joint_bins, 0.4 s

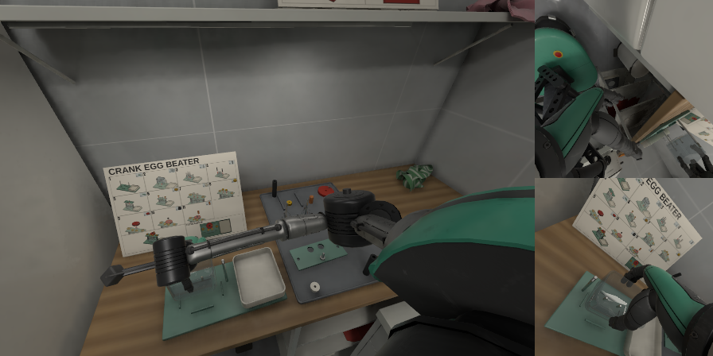R joints 53 31 -80 110 20 -94 91, 430 -54 991, -1 -2 -100, 95 -30 -1, 70, tips 15 4 125, 24 89 125, 7 89 125, -10 42 56, -22 42 51. L joints -24 19 12 78 96 -72 61, 275 231 835, 37 -91 18, -12 15 98, 96, tips 15 12 123, 21 -106 124, 4 -106 125, -13 -107 122, -28 -104 102. Torso joints 426. Base. Head -34 36. Camera 75 -49 1501, 67 -45 -59, -56 -83 0

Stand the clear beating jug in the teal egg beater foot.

120 126 123 118 119 139 130 148 128 128 128 128 128 128 128 128 128 128 128 128 128 128 128 128 128 128 128 128 128 128 255 128 128 128 128 128 128 128 128 128 128 128 128 128 128 128 128 128 128 128 128 128
